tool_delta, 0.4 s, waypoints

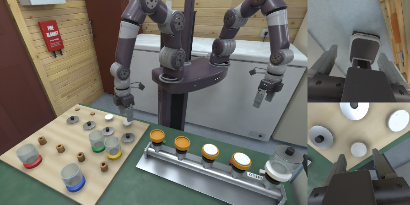R -139 469 616, 0 100 0, -62 0 79, 61. L 534 442 675, 0 100 0, -86 0 -51, 94. Base. Camera 537, -1 54 84, 100 2 0

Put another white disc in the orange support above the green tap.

R499500531 L500500500500500500500 B500500500
